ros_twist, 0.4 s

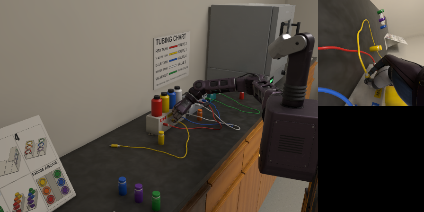R 524 -401 57, 51 -10 -85, 19 98 0, 2, tips 13 30 104, 13 51 106, 6 37 54, -9 35 48, -18 35 44. Base. Camera 158 953 653, 30 -89 -35, -95 -32 1

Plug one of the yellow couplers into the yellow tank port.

twist: {linear: {x: 0.017, y: -0.004, z: -0.002}, angular: {x: 0.00, y: 0.00, z: 0.00}}
gripper: {position: 0.000}
thumb: {thumb_x: 0.000, thumb_y: 0.000, thumb_z: 0.000}
index: {index_x: 0.000, index_y: 0.000, index_z: 0.000}
middle: {middle_x: 0.000, middle_y: 0.000, middle_z: 0.000}
ring: {ring_x: 0.000, ring_y: 0.000, ring_z: 0.000}
little: {little_x: 0.000, little_y: 0.000, little_z: 0.000}
cmd_vel: {linear: {x: 0.000, y: 0.000}, angular: {z: 0.000}}
